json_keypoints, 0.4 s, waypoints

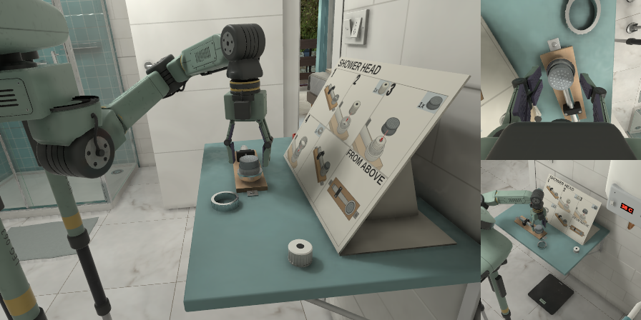R 592 -17 71, 0 0 -100, -93 37 0, 68. Camera 483 -644 327, 13 92 -38, 98 -17 -6
{"arm": {"points": [592.2, -17.3, 191.4, 633.2, -33.5, 71.3, 551.1, -0.8, 71.4]}}

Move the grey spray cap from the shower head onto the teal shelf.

{"arm": {"points": [591.5, -17.4, 191.6, 613.3, -25.8, 71.6, 569.9, -8.6, 71.6]}}
